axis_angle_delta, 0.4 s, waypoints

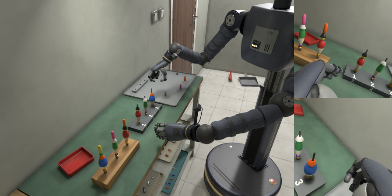R 526 -339 137, 12 19 -97, 91 -41 4, 18, tips 17 24 107, 17 70 108, 6 44 74, -10 40 66, -22 39 59. L 665 14 111, -30 -79 -54, -92 38 -4, 96, tips 15 12 123, 21 -106 124, 4 -106 125, -12 -107 122, -28 -104 102. Base. Camera 1077 660 755, -36 -76 -54, -89 46 -5

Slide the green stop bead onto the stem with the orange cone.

right position: -11.9 -9.1 -2.7; rotation: 0.00 0.00 -1.00 16.7; gripper: 1.7; thumb: 0.0 0.0 0.0; index: 0.0 0.0 0.0; middle: 0.0 0.0 0.0; ring: 0.0 0.0 0.0; little: 0.0 0.0 0.0
left position: 0.0 0.0 0.0
base: 0.0 0.0 0.0
